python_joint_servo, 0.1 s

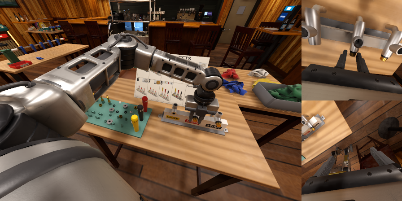R joints 118 61 -89 107 112 -111 50, 377 -281 311, 0 0 -100, 0 -100 0, 110. L joints 97 20 -106 91 96 -73 87, 457 40 86, 2 -5 -100, 30 -95 6, 29. Torso joints 461. Base. Head 34 42. Camera 109 47 461, 61 42 -67, 57 -82 0
right.servo_j([2.065, 1.071, -1.546, 1.870, 1.951, -1.930, 0.872])
right.gripper.move(0.110)
left.servo_j([1.687, 0.351, -1.855, 1.590, 1.675, -1.267, 1.514])
left.gripper.move(0.029)
torso.move(0.461)
base.move(0.000, 0.000, 0.000)
head.move(0.602, 0.735)

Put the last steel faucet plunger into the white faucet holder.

right.servo_j([2.065, 1.071, -1.546, 1.871, 1.951, -1.930, 0.873])
left.servo_j([1.717, 0.372, -1.834, 1.616, 1.696, -1.297, 1.515])
head.move(0.600, 0.733)
